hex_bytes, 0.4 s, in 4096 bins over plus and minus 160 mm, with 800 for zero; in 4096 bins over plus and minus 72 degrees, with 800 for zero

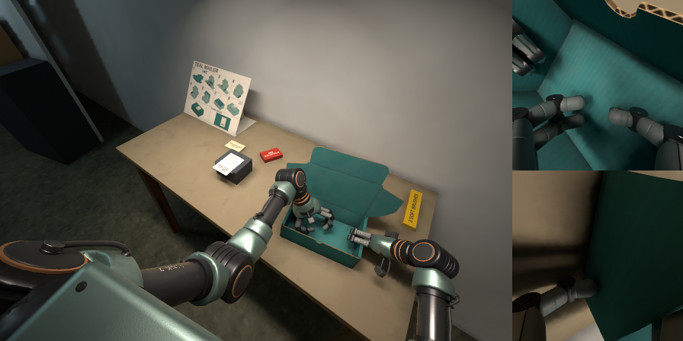R 338 671 344, -30 75 60, -86 -48 16, 13, tips 0 -10 122, 12 23 129, -12 17 133. L 218 676 382, 49 84 -25, -87 47 -14, 25, tips 0 20 126, 12 -22 130, -12 -22 131. Base. Camera 693, 0 71 71, 100 0 0

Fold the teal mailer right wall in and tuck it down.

78A8EF6998EA94289DBF580074A85C8008108108008277E481D77076C813815805AFD800800800800800800800800800800800800
